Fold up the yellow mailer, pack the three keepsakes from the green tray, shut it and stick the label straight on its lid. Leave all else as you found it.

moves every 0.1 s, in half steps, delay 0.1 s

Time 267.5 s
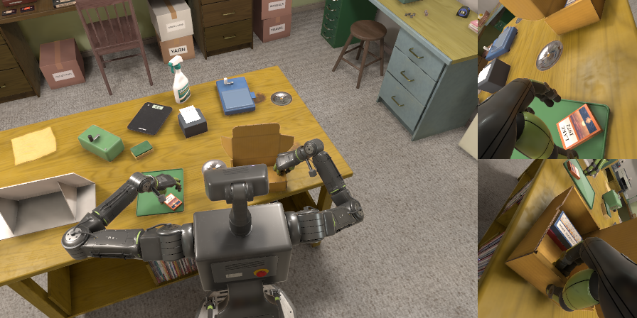C550 R540829507496597526401500487005t515536624i523556625m506556625r490543556l478541551e598810442 L416824475494600505435500424076t515499624i524408626m507407626r490460566l479461560e362773393

L500526497500502500500t500495500i500503500m500505500
L500552497500504500500
L500552497i500503500
L500536497i500499500m500501500
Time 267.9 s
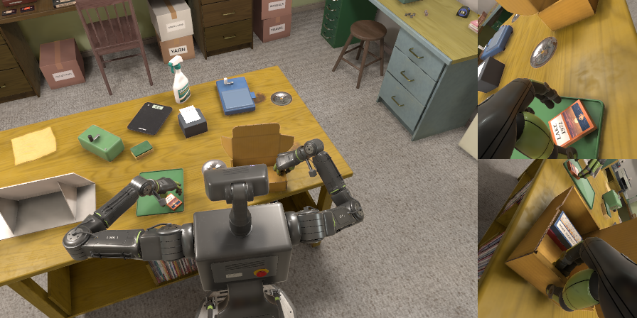C550 R540829507496597526401500487005t515536624i523556625m506556625r490543556l478541551e598810442 L416832475495600504433500425069t515495624i524410626m507412626r490460566l479461560e362775393

L502520499t500493500i500502500m500503499r500500499l500500499
L502508499t500498500i500499500m500501500r500499500
Lt500494500i500503500m500504500r500500499
Rt500511496 Lt500503500m500499500r500500501l500500501
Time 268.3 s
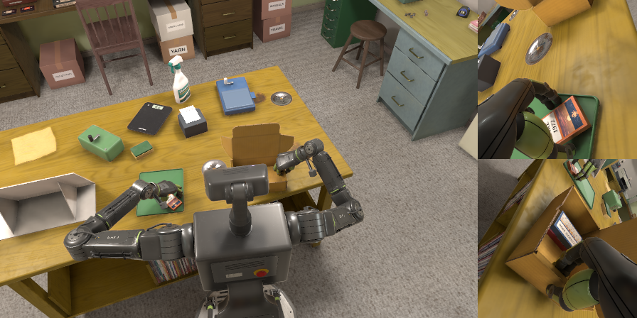C550 R540829507496597526401500487005t515536624i523556625m506556625r490543556l478541551e598810442 L416836475495600505433500425062t515490624i524411626m506415625r490460566l479461559e362776393

Lt500504500
Lt500505500i500502499
Lt500496500i500504500m500505500
Lt500495500i500505500m500505500
Li500506500m500505500
